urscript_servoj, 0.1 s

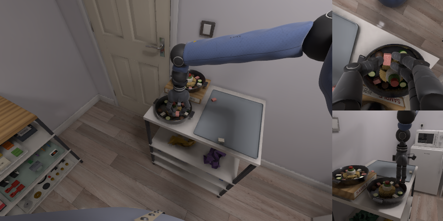R joints 97 5 -110 96 -70 5 77, 694 149 84, 1 0 -100, -24 97 -1, 18, tips 0 -22 176, 15 19 178, -15 18 178. Torso joints 725. Camera 133 24 739, 63 22 -75, 32 -95 0
servoj([1.6963, 0.0871, -1.9258, 1.6715, -1.2218, 0.0795, 1.3382])
rq_move(225)
set_thumb([0.000, -0.022, 0.176])
set_index([0.015, 0.019, 0.178])
set_middle([-0.015, 0.018, 0.178])
set_torso([0.725])

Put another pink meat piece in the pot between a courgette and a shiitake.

servoj([1.7139, 0.0638, -1.9504, 1.6769, -1.1940, 0.0941, 1.4054])
rq_move(249)
set_thumb([0.000, -0.017, 0.175])
set_index([0.015, 0.015, 0.177])
set_middle([-0.015, 0.014, 0.177])
set_torso([0.724])
